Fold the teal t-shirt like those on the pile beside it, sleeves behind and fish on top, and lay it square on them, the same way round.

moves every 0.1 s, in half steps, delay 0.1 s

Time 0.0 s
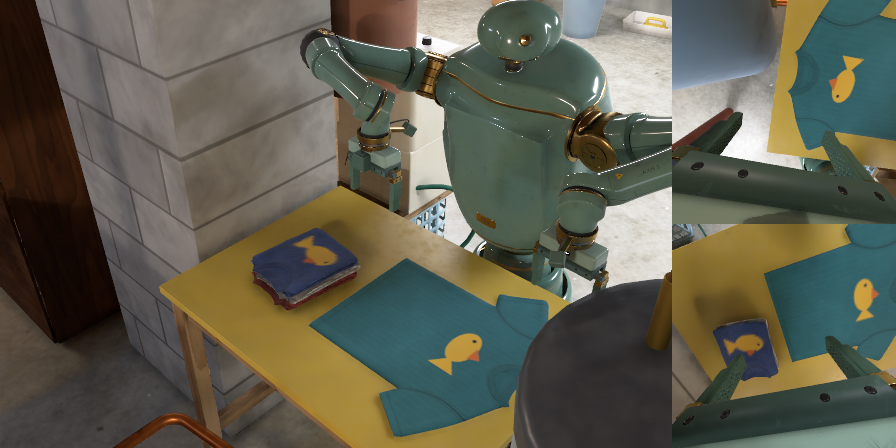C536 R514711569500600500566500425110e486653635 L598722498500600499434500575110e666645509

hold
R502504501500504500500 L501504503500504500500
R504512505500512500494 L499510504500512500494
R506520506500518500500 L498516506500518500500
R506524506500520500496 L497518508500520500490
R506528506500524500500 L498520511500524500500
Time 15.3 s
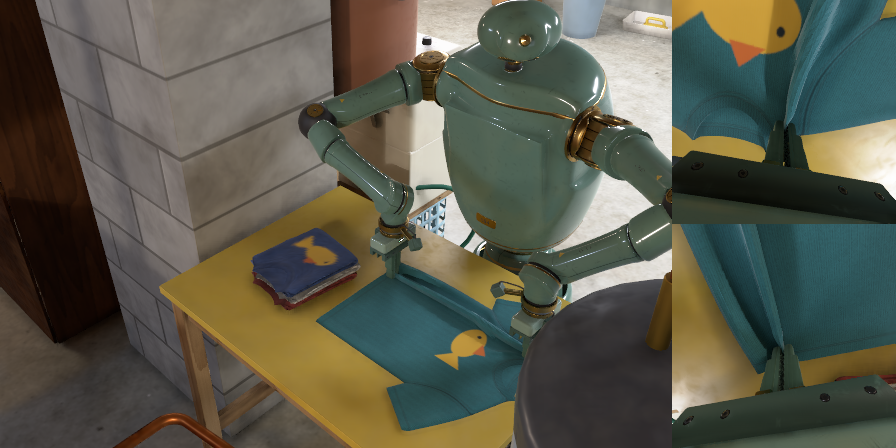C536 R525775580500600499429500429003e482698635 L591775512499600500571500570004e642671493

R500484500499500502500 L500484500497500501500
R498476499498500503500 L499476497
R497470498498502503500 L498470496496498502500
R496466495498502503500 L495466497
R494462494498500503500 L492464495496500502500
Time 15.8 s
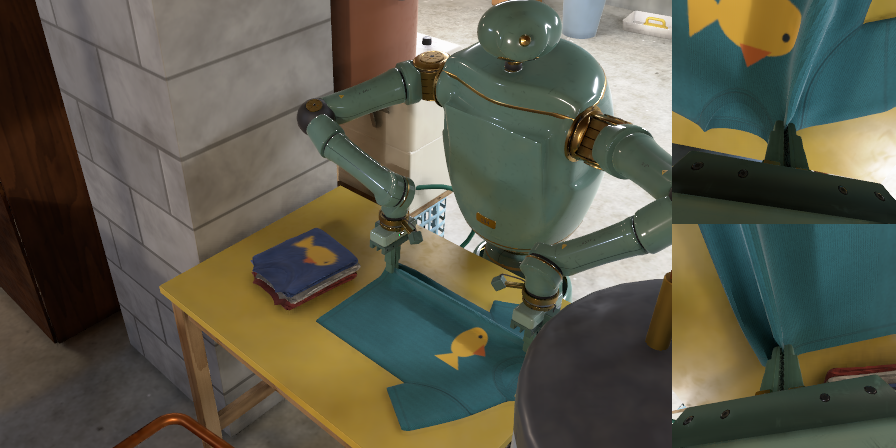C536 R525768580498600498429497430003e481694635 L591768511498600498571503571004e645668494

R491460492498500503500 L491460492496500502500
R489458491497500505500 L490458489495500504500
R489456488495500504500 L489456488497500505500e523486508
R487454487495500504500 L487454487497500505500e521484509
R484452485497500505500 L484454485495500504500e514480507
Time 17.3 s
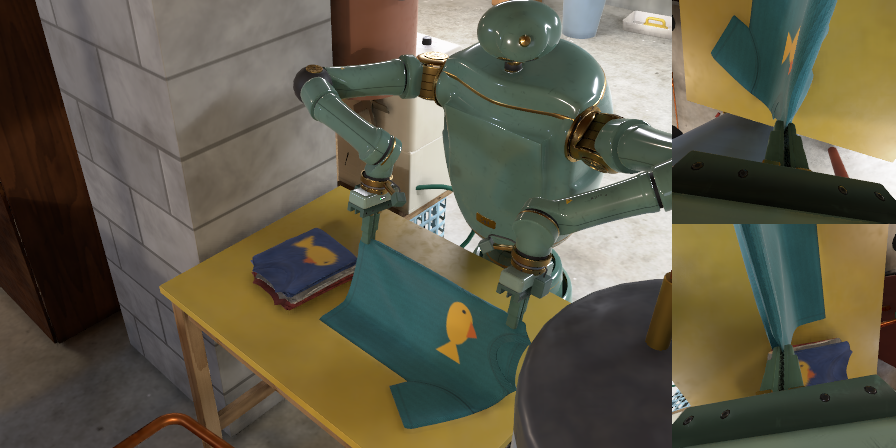C536 R509737564486598486430481431003e481674634 L575737495487598487570519569004e649654499

R473484472497500505500 L473482472495500504500
R473486475495500504500 L473486472495500504500
R473488475495500504500 L474490474497500505500
R475490476495500504500 L475492476497500505500
R477494477497500505500 L477494477495500504500e489506495
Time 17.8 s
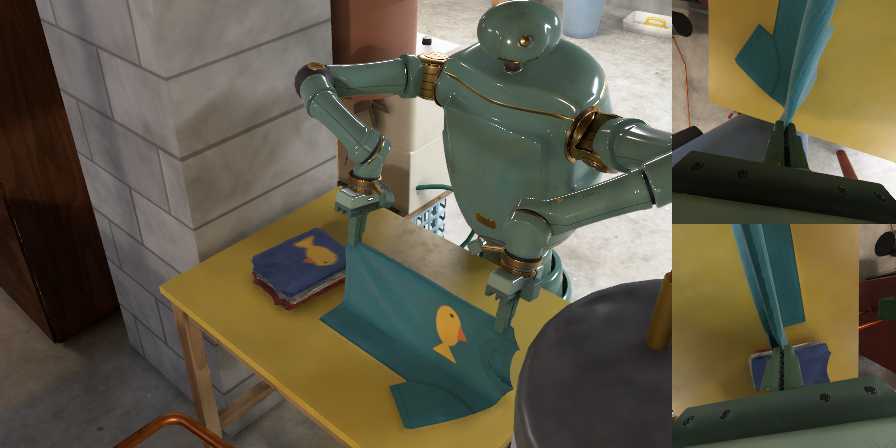C536 R502733557483597483431477432003e482672632 L568733488483597484569523569004e644652498

R479496481497500505500 L480496480e486506496
R482498483 L483498482498500503500
R489498491 L489498491
hold
hold
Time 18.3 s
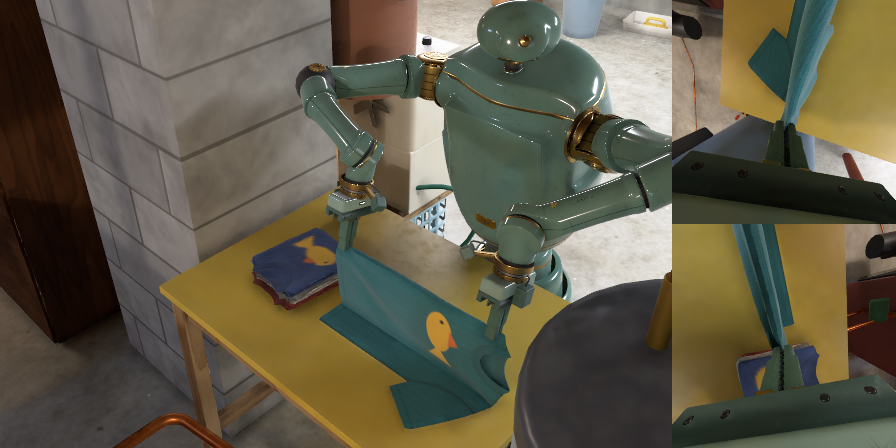C536 R498733553482597482431474432003e483672631 L564733485482597482568526568004e641653498

L502498501
hold
hold
hold
hold
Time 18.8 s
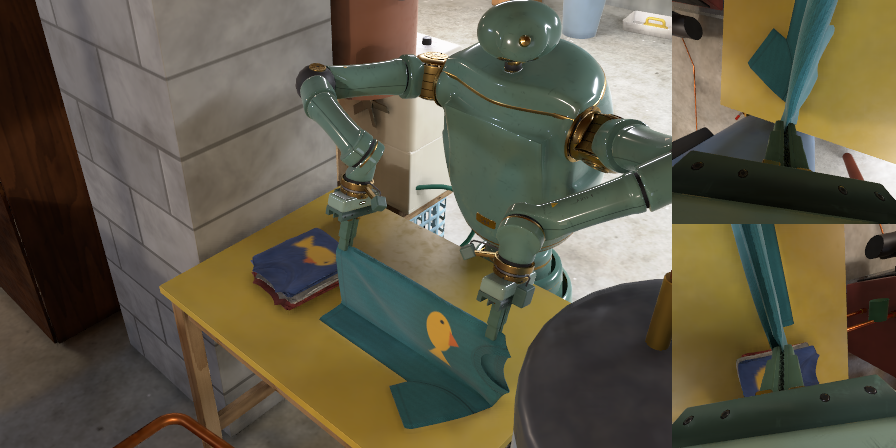C536 R498733553481597482431474432003e483672631 L564733485481597482568526568004e641653498

hold
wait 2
R503506502496500502500 L505506503496500502500
R506514506494500506500 L507514507494500506500
R509520508493500507500 L509518508493500507500
R511522512492500509500 L511520512493500507500
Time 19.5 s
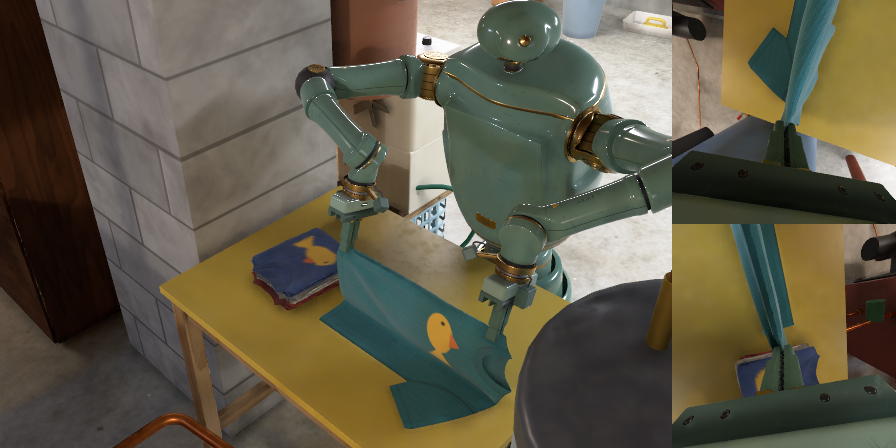C536 R499736554478595479432470433003e482674632 L565735486479595479568530567004e643654497

R515520514490500508500 L515520514490500508500
R518518517490500508500 L518520517492500509500
R520518520493500507500 L521518519492500509500
R522518521493500507500 L522518521493500507500
R523518523494500506500 L521516523494500506500
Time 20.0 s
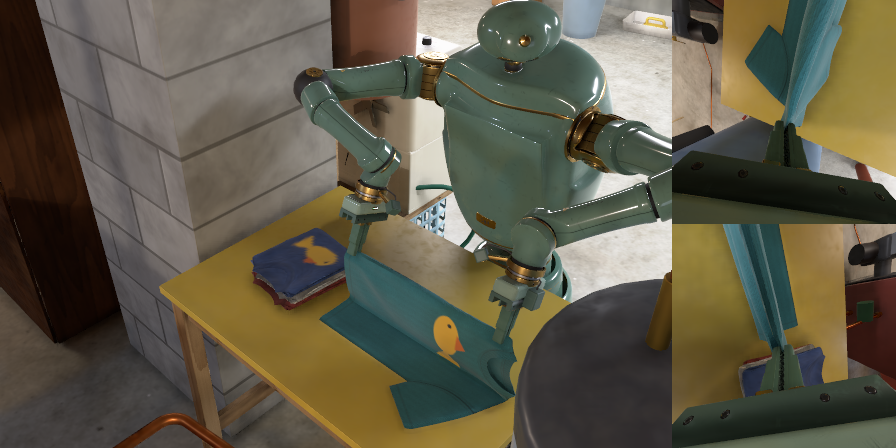C536 R503741559472592471435460436003e481676635 L570741490472592472565540565004e649659497

R522518524497500505500 L522516524494500506500
R523516523497500505500 L523516523
R523516523 L523516523
R522518521 L522516521
R518518519 L521516519
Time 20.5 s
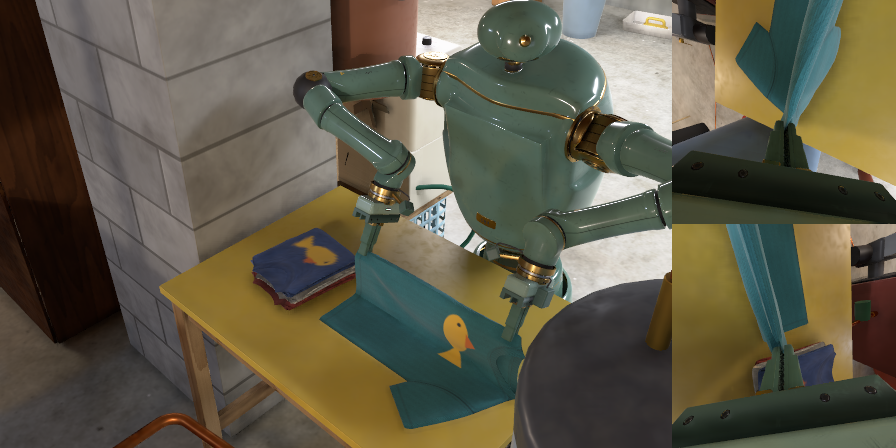C536 R509746565469590469436456437003e480679635 L575746496469590469564543563004e654663497

R518518517 L518518517
R516516515 L516518515
R513514513 L513514513499500502500e510522499
R511512512 L511512512
R507508507
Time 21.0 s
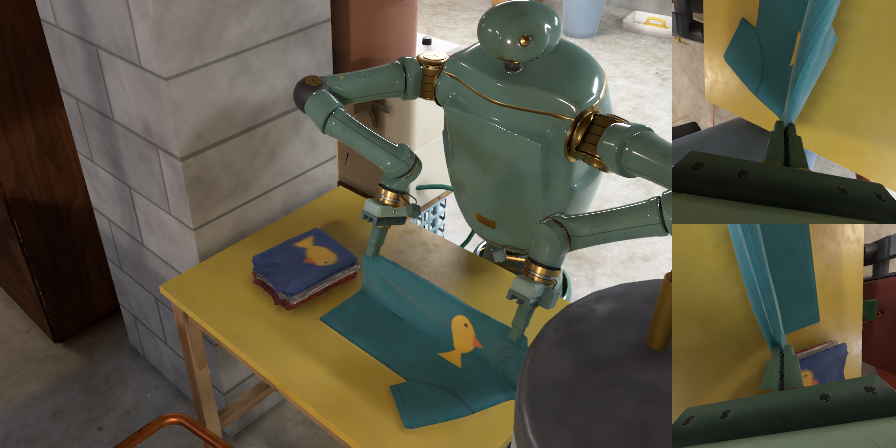C536 R513750568469590469436456437003e481681635 L579750500469590469564544563004e657667497

hold
hold
hold
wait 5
R502504504 L504506505
R506512509 L509514508
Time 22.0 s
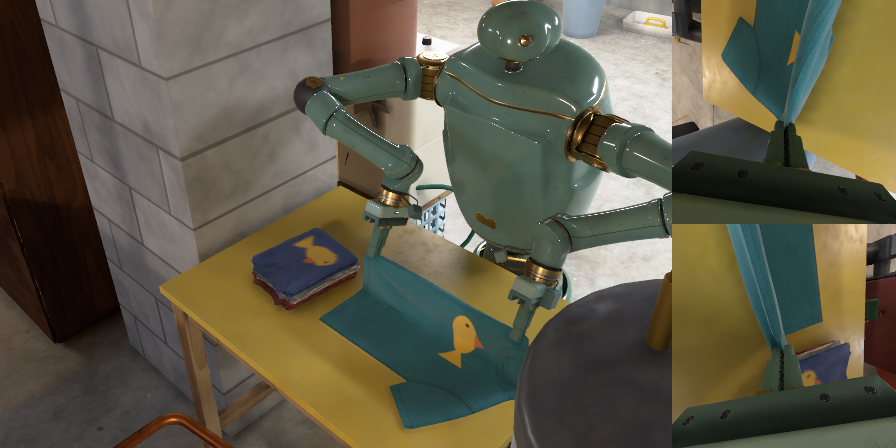C536 R513751569469590469436456437003e481682635 L579751500469590469564544563004e657668497

R510516511 L511518512
R512518510 L511518512501500498500
R513520513502500501500 L513520513
R515524514503500499500 L515522514501500498500
R516526515 L516524515
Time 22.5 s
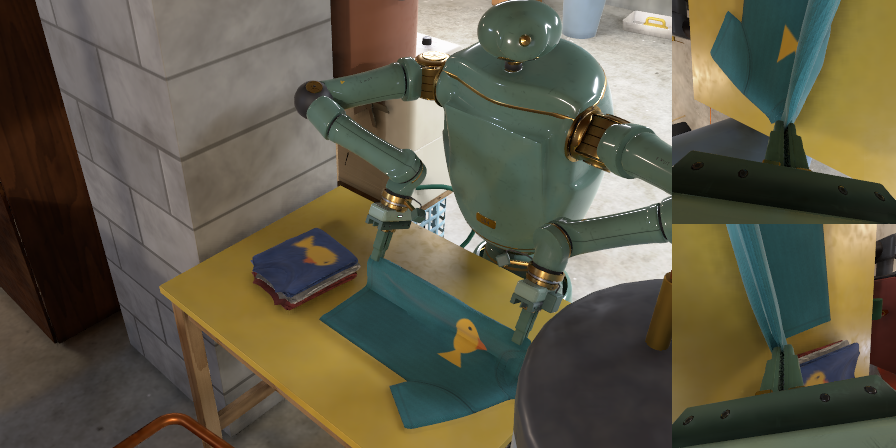C536 R516756572469590470436457436003e481685633 L582756503470590470564543564004e657670496

R518526517501500498500 L518526517503500499500
R518526519501500498500 L520526518
R518524519501500498500 L518524519501500498500
R520522520502500497500 L520522520502500497500
R522520521505500496500 L522520521502500497500
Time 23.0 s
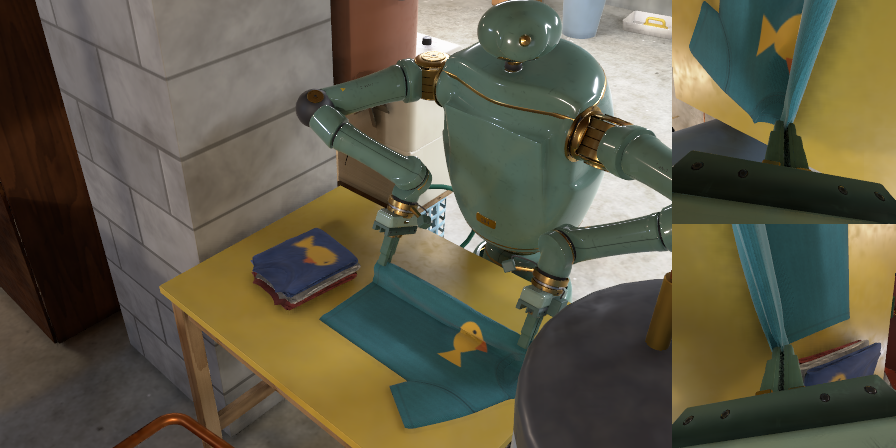C536 R521763576471591471435459436003e482690633 L587763507471591471565541564004e657674496

R522518521505500496500 L522518521504500498500
R522518521 L523516523505500496500
R520518520503500495500 L522516521503500495500
R518518519505500496500 L518518519503500495500e484496495
R515520517505500496500 L516520515505500496500e481498497
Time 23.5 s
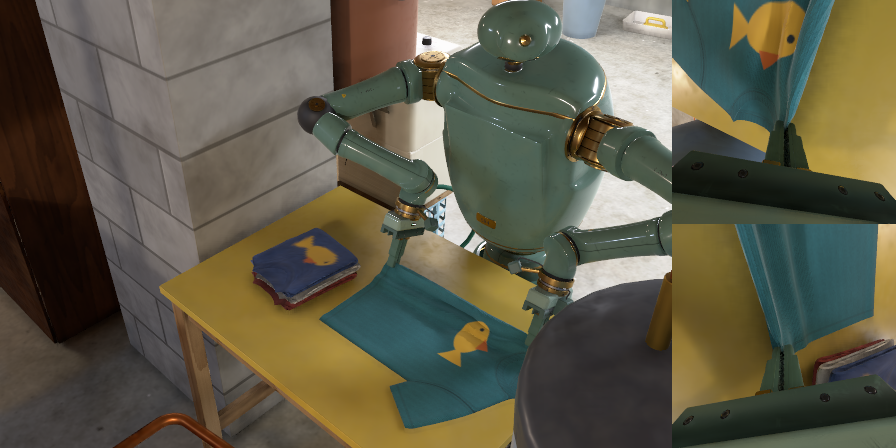C536 R526768581474593474434464434003e482694632 L593768513475593474566536566004e657676495

R515520514 L513518513505500496500
R511516512502500497500e505506496 L512516510
R509512508e503500495 L511514509501500498500e486500496
R506508506501500498500e502500497
L501502503
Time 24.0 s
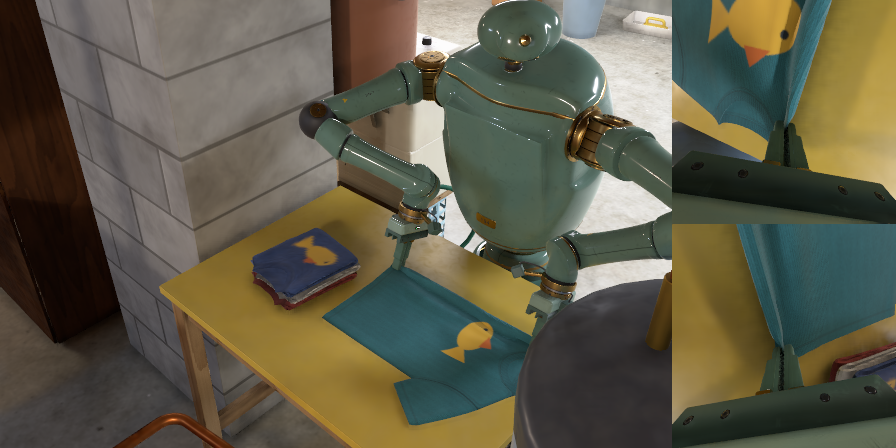C536 R529773584476594477433467433003e483695631 L596773516477594477567533567004e654676494

hold
hold
hold
R500496500501500498511 L502496501501500498510
R502494501501500498521 L502492501501500498520
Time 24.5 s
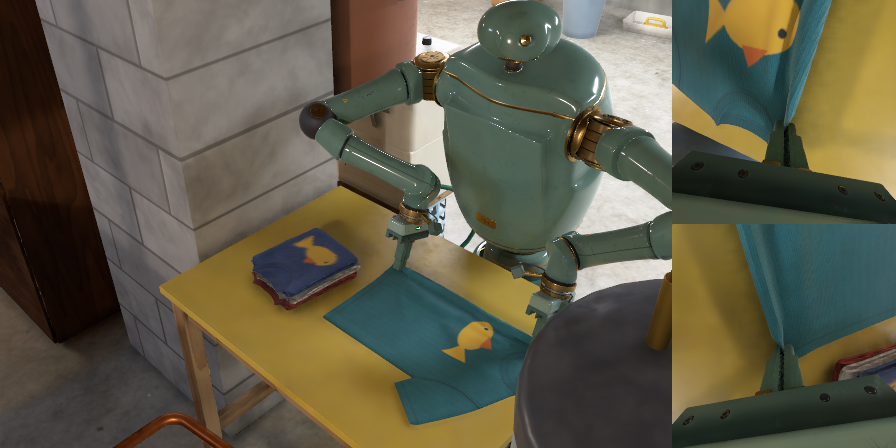C536 R529773585477595477433468433008e483695631 L596773516477595477567532567014e653675494

R502490504504500498500 L503490502502500497500
R504486505506500494504 L505488503505500496504
R506482506508500491500 L506482506508500491500
R507478507512500489504 L506476509513500487504
R506472506514500485500 L506472506514500485500
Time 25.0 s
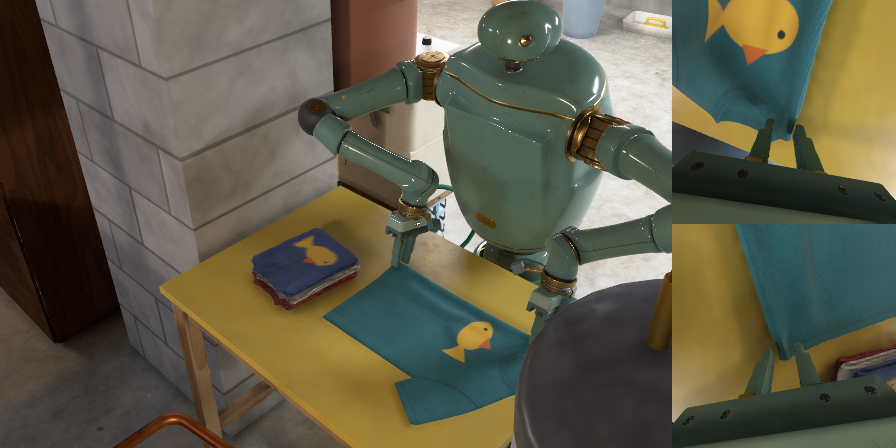C536 R530769586483597483431476431032e482693633 L597769517483597483569524568032e653670495

R505470503514500485500 L505470503514500485500
R503480502509500489500 L503480502509500489500
R502492501
hold
hold
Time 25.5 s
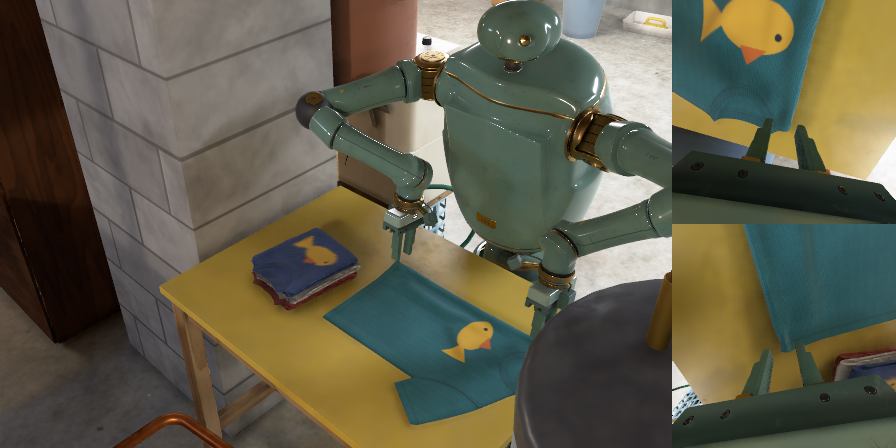C536 R531765586490599490430486430032e481691634 L598765518490599490570514570032e651663496

R493486496505500496504 L493486496506500494504
R486474488511502490509 L484474487512500489509
R477472477512502489500 L473472475510500488500e465460506
R469478468509500489505 L466478468509500489505
R458486458507500493500 L456486457507500493500
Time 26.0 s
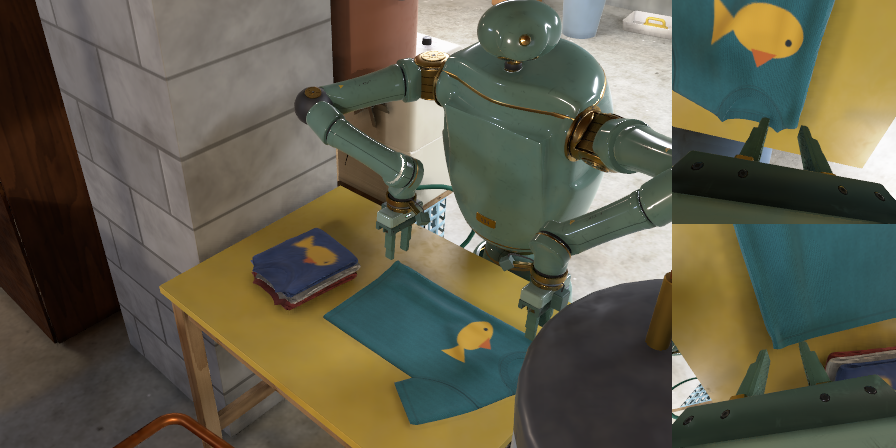C536 R526760582497600498429497430046e481687635 L593760513498600498571503570046e644656497

R449492450503500495504 L449492450505500496504
R444498444 L444498447
R441502444500500500500 L442504443
R442508446 L443508441
R444512447 L445512445
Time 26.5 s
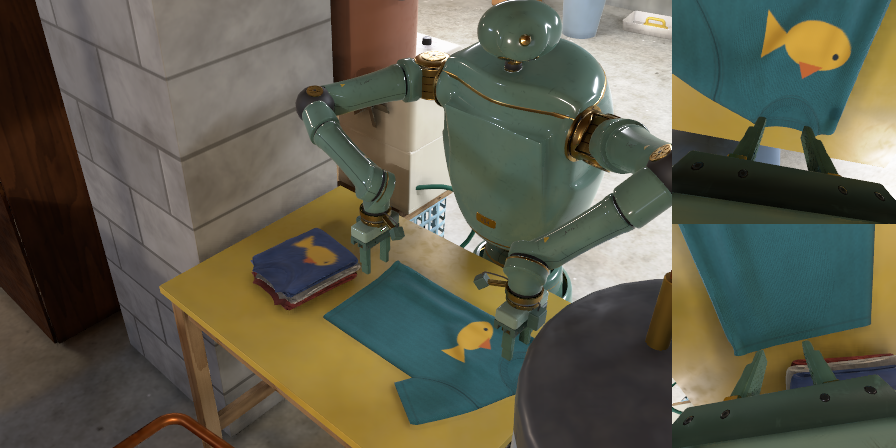C536 R512760567500600500429500430050e482686631 L578760498500600501571499570050e631656496

R451514451 L452514452
R457514460 L460516459
R469514470 L470514469
R479512481 L481510478
R489506491 L490504489
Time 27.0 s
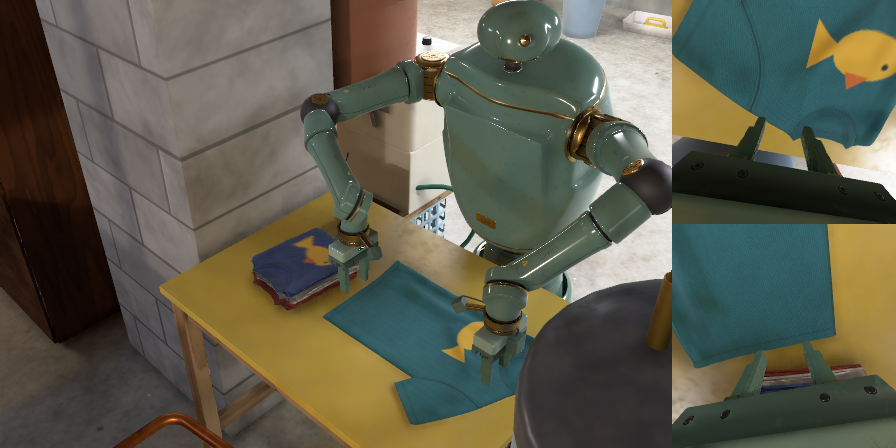C536 R502763557500600500429500430050e485688625 L568763488500600501571499570050e623662495

hold
hold
L502500501
R502500501
R501506498 L502508501
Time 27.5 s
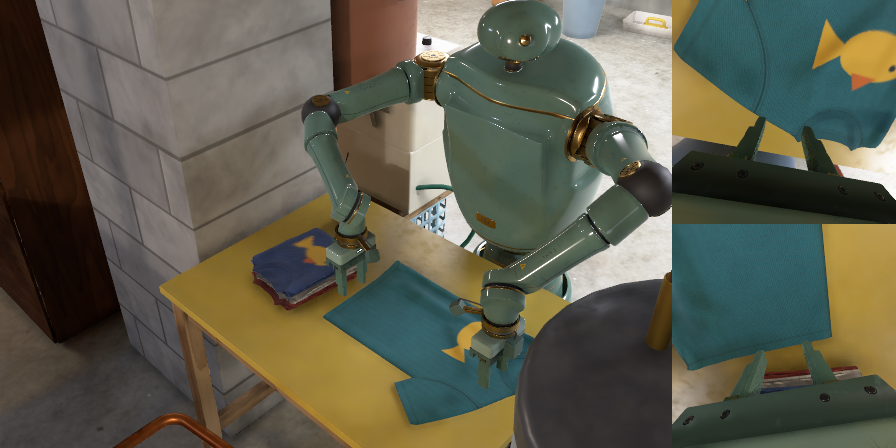C536 R501764557500600500429500430050e485689625 L567764488500600500571500570050e622662495

R501514498 L502514501
R499522497 L500520500
R499526497 L500524500
R501526496500498500500 L500526500
R501524496 L502526501
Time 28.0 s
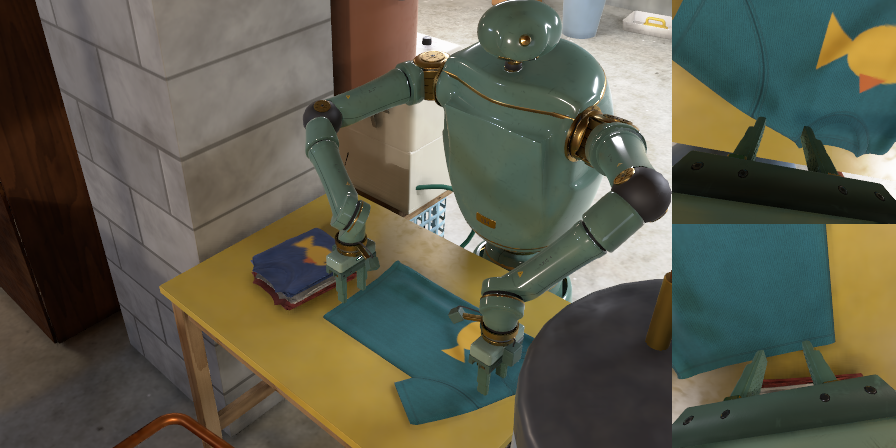C536 R501769556500600500429500430050e486692623 L567770488500600500571500570050e620666495

R499522497 L502522501
R498518499 L502516501
R500510500 L500508500
hold
L501500503500498500500
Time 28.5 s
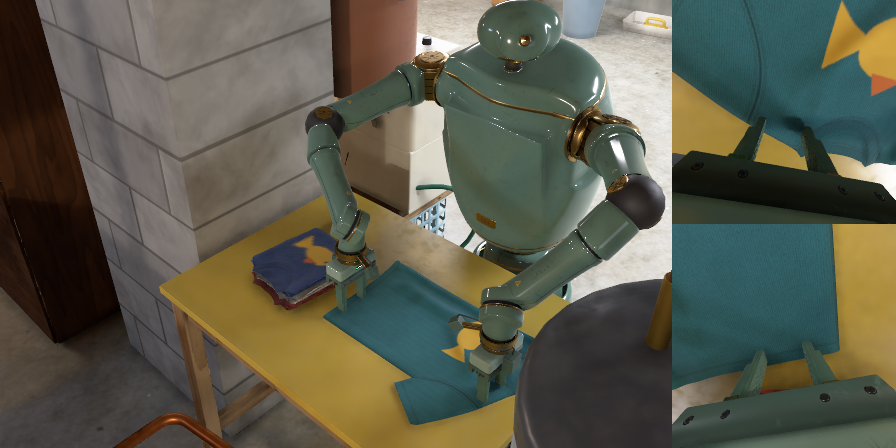C536 R501774555500600500429500429050e487695623 L567773488500600500571500570050e619668494

hold
R500498500
L500498500
hold
R502498501
R502496501
hold
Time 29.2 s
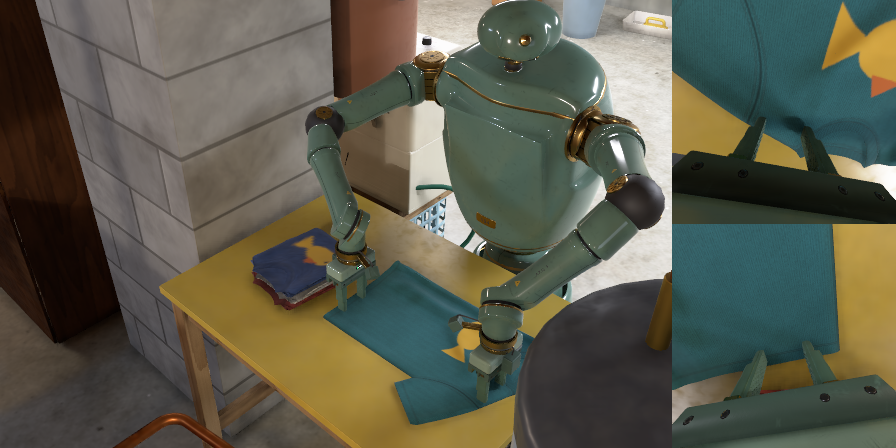C536 R501773555500600500429500429050e487695623 L567773488500600500570500571050e619668494

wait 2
R500500500
R500504500 L502502501
R502506501 L502504501
R502506501 L500506500
R502504501 L500504500
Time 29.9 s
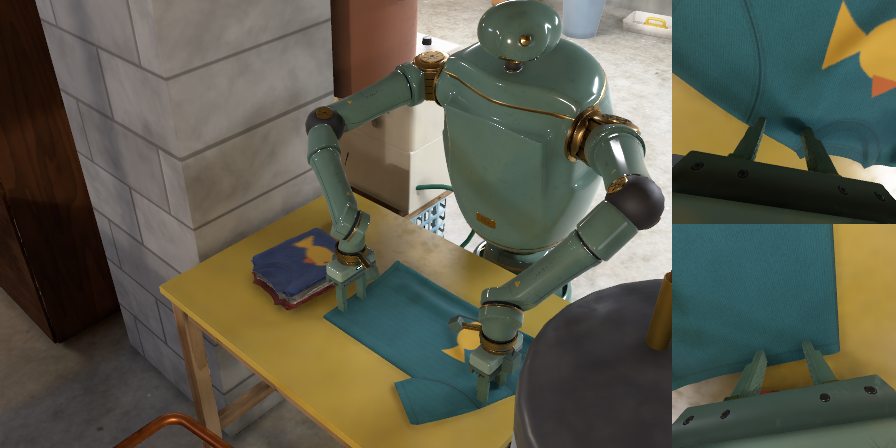C536 R501774555500600500429500429050e487695622 L567774488500600500570500571050e618669494

R500504500 L500504500
R500506500
R500506500
R500506500
hold
hold
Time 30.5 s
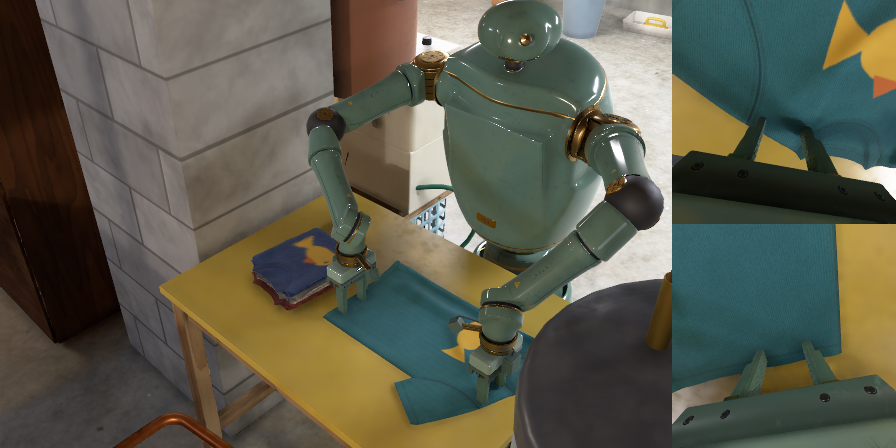C536 R501775555500600500429500429050e488696622 L567774488500600500570500571050e618669494

hold
R501506503500500500495 L502506501500500500495
R502506504 L503504502
R504504505500500500495 L505504503500500500490
R504504505 L507504504
R504506505500500500495 L507504507500500500495
R506506506 L507504507
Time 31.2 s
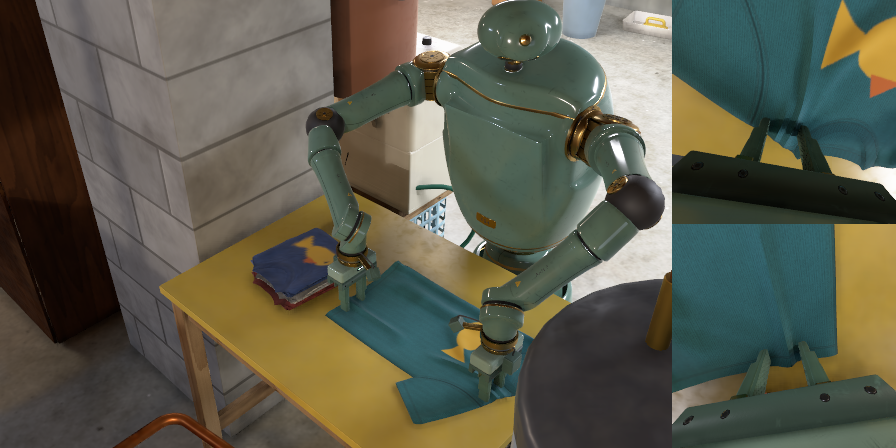C536 R501775556500600500429500429035e487696623 L568774489499600500570500571035e619668494

R507504507501500498495 L507506504501500498495
R507504507 L507504504
R506506506500500500495 L507504504498500499495
R506506506 L508506505
R504504508500500500495 L506506506500500500495
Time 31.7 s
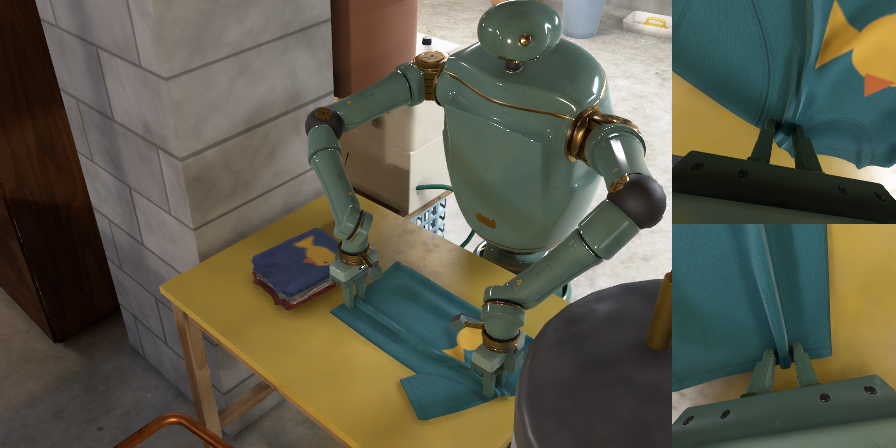C536 R503775557500600500429499429025e487695624 L569774490500600499570501571025e619668494

R504506508 L506506506
R506506506501502498495 L507504504501500498495
R506506506 L508504505
R506506506500500500494 L507506504500500500495
R506506509 L507506507
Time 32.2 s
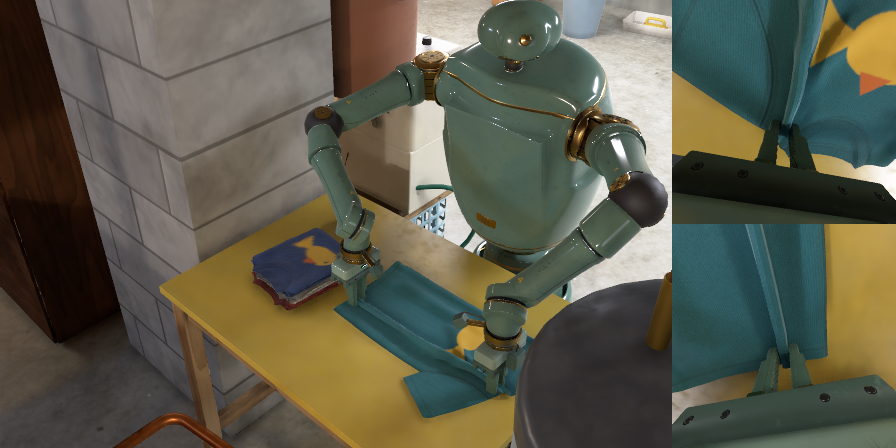C536 R504775558500600500429500430010e486695624 L570774491500600500570500571010e620667494

R504504508503500499497 L508504505501500498497
R506506506503500499500 L507504504
R504506505 L505506503
hold
R502506504 L505504503
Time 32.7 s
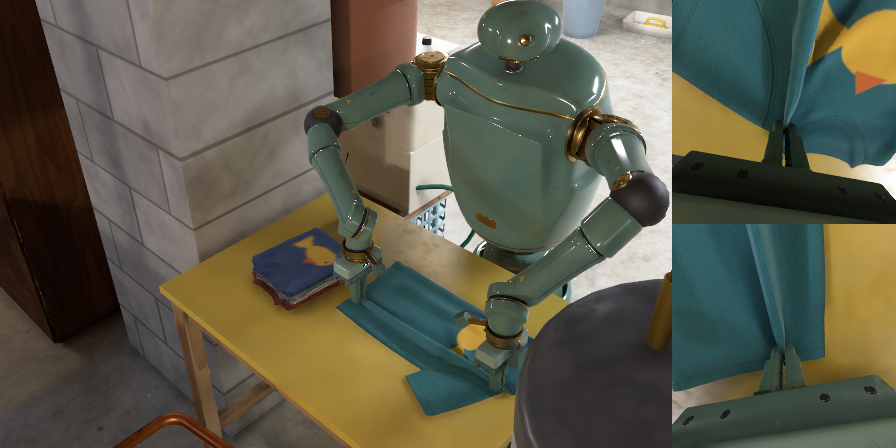C536 R505775559500600500429500429006e486695625 L571774492500600500570500571005e620667494

hold
L503506502
hold
hold
hold
hold
hold
hold
hold
L503504502
hold
hold
L503506502
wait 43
L503504502
hold
R502504504 L503502499
hold
hold
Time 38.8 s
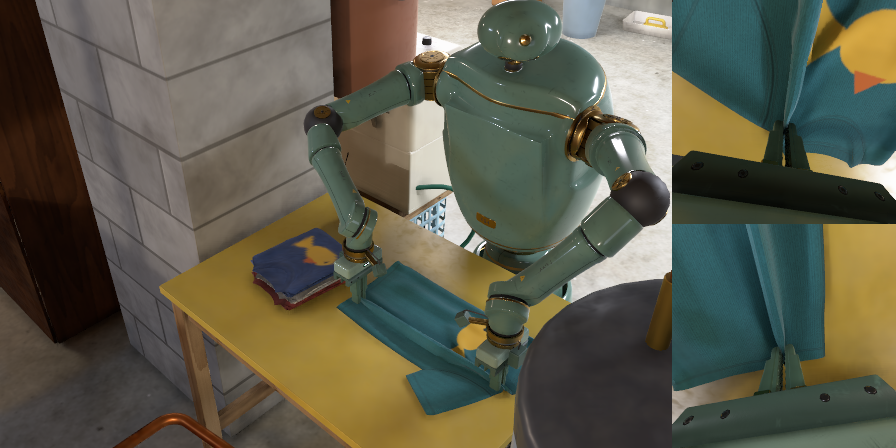C536 R505775559500600500429500429006e486695625 L571774492500600500570500571005e620667494

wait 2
R500500500500500500500
hold
R502500501500500500495
hold
R500500500500500500506 L502502501500502500504
hold
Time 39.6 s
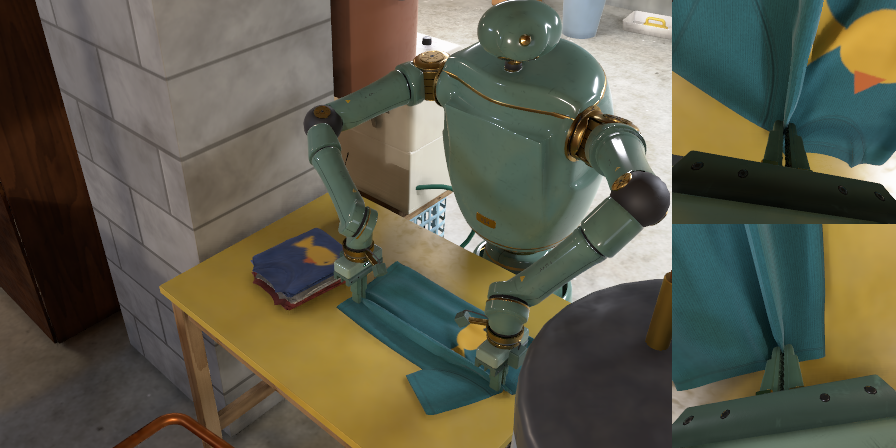C536 R505775559500600500429500429006e486695625 L571774492500600500571500571009e620667494

L503502502500500500500
hold
hold
R502500501500500500495 L502502501500500500495
R502500501500500500495
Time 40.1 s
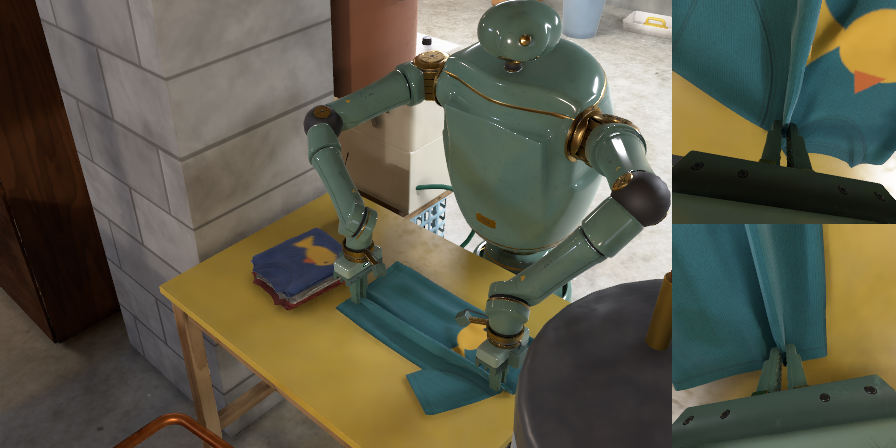C536 R505775559500600500429500429004e486695625 L571774492500600500571500571009e621667494

hold
hold
hold
R499500502500500500490
hold
hold
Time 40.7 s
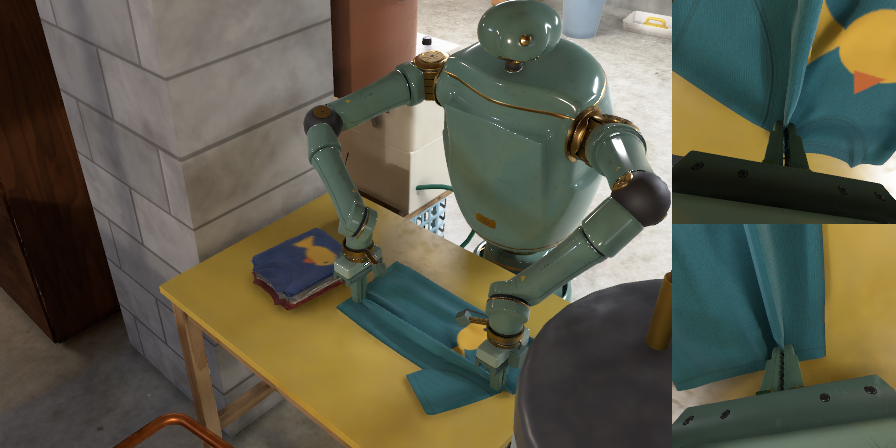C536 R505775559500600500429500429003e486695625 L571774492500600500570500571004e621667494

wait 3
R502502501
hold
hold
R501494503501500498500 L501494498501502498500
R501486503502500497500 L501484498502502497500
R501476503505500496500 L503476499503500495500
R502470504505500496500 L503472502503500495500
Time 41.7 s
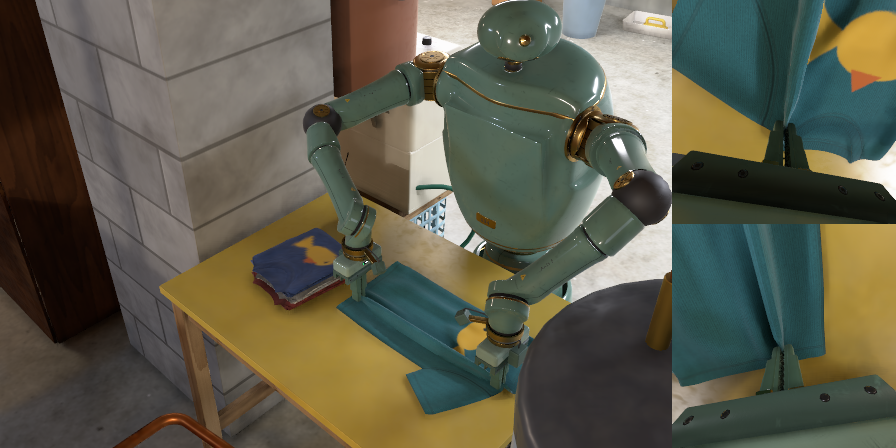C536 R505772560502600502429502429003e486694625 L571772492502600501571498570004e621665494

R502468504505500496500 L503468502505500496500
R504468505505502496500 L506466506505500496500
R506464506506500494500 L507464507504500493500
R511462509504500493500 L509464508504500493500
R511462512506500494500 L511462512506500494500
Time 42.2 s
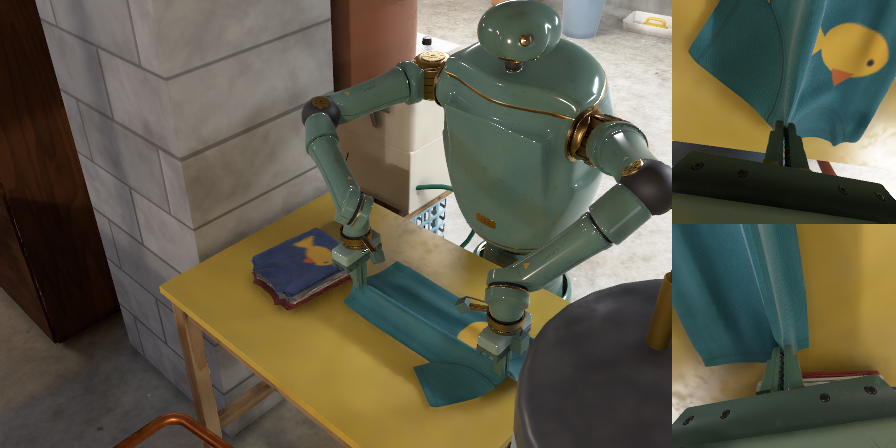C536 R506763561506600506429508430003e485688625 L573763493506600505571492570004e624660495

R515462514506500494500 L515462514506500494500
R516460515506500494500 L516460515507500493500
R518460517506500494500 L518460517507500493500e522486503
R518462519506500494500 L518462519506500494500e529494500
R520462520506500494500 L520464520504500493500e528490501
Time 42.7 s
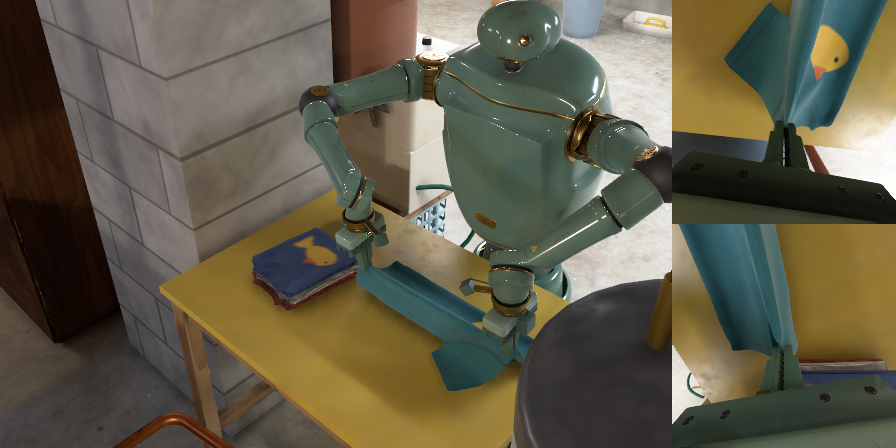C536 R510753565511599511430515430003e484683627 L577752497511599511570485570004e630656496

R522462521506500494500 L522462521504500493500
R523466523506500494500 L522464524506500494500
R527468525506500494500 L524468525506500494500
R528468526506500494500 L527470525506500494500
R527470528506500494500 L527472528506500494500
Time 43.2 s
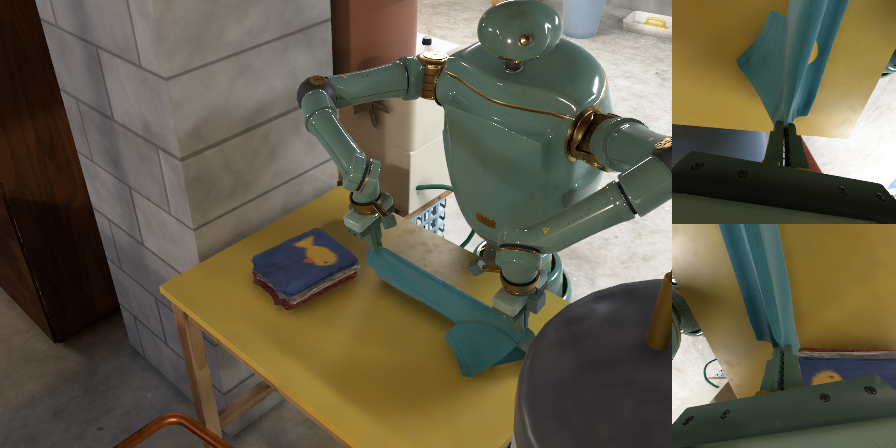C536 R517744571515598516431522431003e483678630 L583743504515598515569478569004e636651498

R527474528506500494500 L529474529506500494500
R527480528506500494500 L529478529504500493500
R527482528504500493500 L527480528504500493500
R527484528504500493500 L527484528506500494500
R527486528505500496500 L527488528505500496500
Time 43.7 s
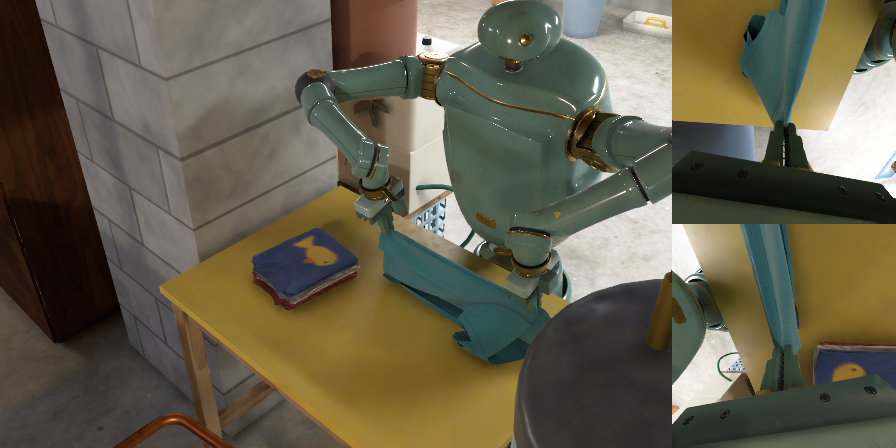C536 R524739579520596520432528432003e482676633 L591738511520596520568472568004e642648500

R528492526505500496500 L527492528503500495500
R527494525505500496500 L527494525503500495500
R522498524503500495500 L523496523505500496500
R522498521503500495500 L520498520505500496500
R520498520 L518500519
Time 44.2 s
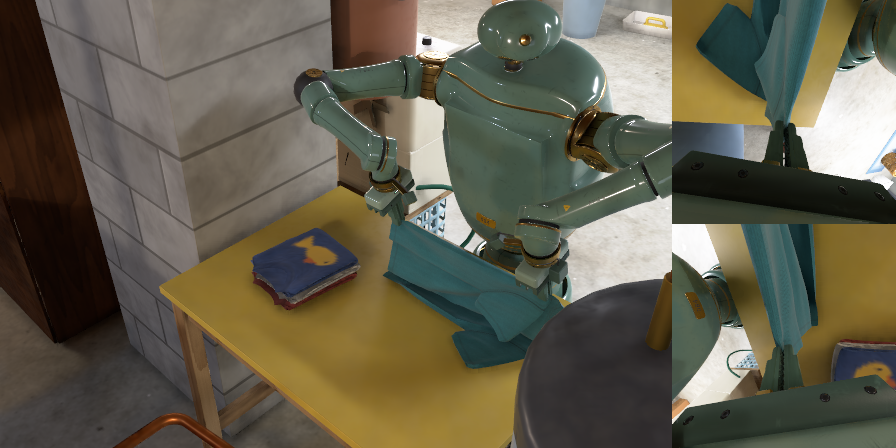C536 R530737585523594523433533433003e481677634 L597737517523595523567467567004e646647501

R518500517504500498500 L515498517502502497500
R511500509 L510498511
L505498503501500498500
hold
hold
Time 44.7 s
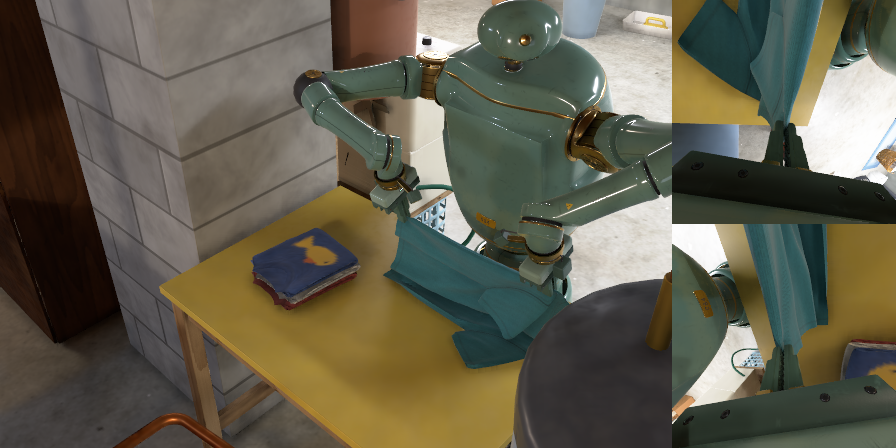C536 R532737587524594525433535434003e481678635 L599737519525594524567466566004e647647501

hold
hold
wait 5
R501498503
R502492504501500498500 L501494503
R502486504502500497500 L502488504503500499500
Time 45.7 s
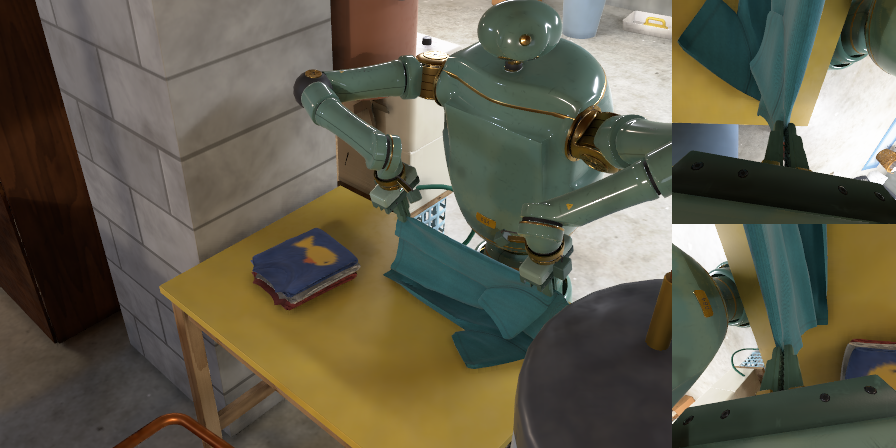C536 R533737587525594525434535434003e481677635 L599736520525594524567466566004e647647501

R504482505503500495500 L504484505505500496500
R505480503505500496500 L506484506506500494500
R505482503505500496500 L504484505506500494500
R503486502506500494500 L503486502505500496500
R501490503 L502490501502500497500
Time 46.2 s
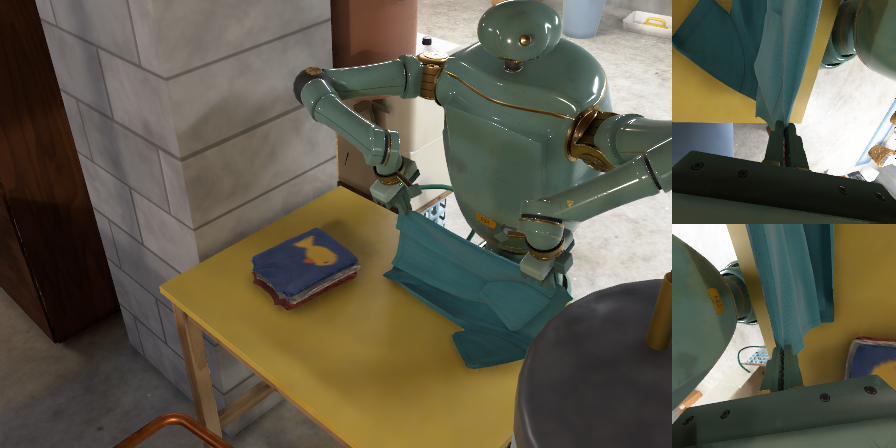C536 R533733588528592528435540435003e481676635 L600733521528592528565460565004e647645502

L502496501
hold
R502500501
hold
hold
hold
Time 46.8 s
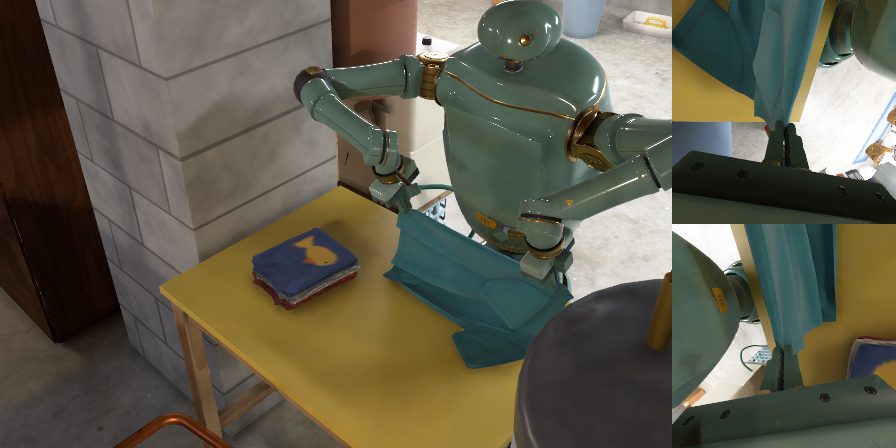C536 R533732588529591529435541436003e481676635 L600732521529591528565460564004e646645502

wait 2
R498506496501500498500 L498504499503500499500
R494512494 L494510494504500498500
R493516493502502497500 L490516489505500496500
R489518491502502497500 L488518490
R489518488504500498500 L486518488501500498500
